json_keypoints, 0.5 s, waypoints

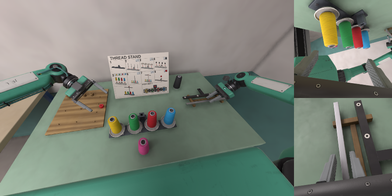R 513 -525 804, -1 68 -74, 100 1 0, 28. L 481 174 958, -46 -72 -51, 68 -66 31, 100. Base. Camera 132 -14 1321, 66 -11 -74, -16 -99 0
{"right": {"points": [513.4, -605.6, 892.2, 488.8, -524.7, 803.7, 536.4, -524.3, 803.7]}, "left": {"points": [536.6, 260.3, 1019.5, 521.8, 134.1, 976.6, 439.9, 213.1, 939.6]}, "base": [0.0, 0.0, 0.000]}

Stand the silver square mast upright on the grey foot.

{"right": {"points": [514.0, -605.5, 870.7, 489.5, -525.0, 781.8, 537.1, -524.3, 782.1]}, "left": {"points": [536.3, 259.8, 1020.5, 522.0, 134.0, 976.4, 440.0, 213.1, 939.7]}, "base": [0.0, 0.0, -0.001]}
